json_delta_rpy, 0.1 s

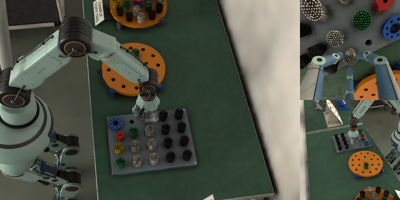R 464 -44 64, 1 0 -100, -47 88 0, 42, tips 0 -28 147, 25 15 147, -26 14 147. Base. Camera 310 -954 1649, 9 52 -85, 99 -13 3

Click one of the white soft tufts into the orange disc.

{"arm": {"position": {"x": 0.1, "y": 0.2, "z": -4.6}, "grip": 0.22, "thumb": {"thumb_x": 0.0, "thumb_y": 2.3, "thumb_z": 0.0}, "index": {"index_x": -1.8, "index_y": -0.8, "index_z": 0.0}, "middle": {"middle_x": 1.5, "middle_y": -0.6, "middle_z": 0.0}}}
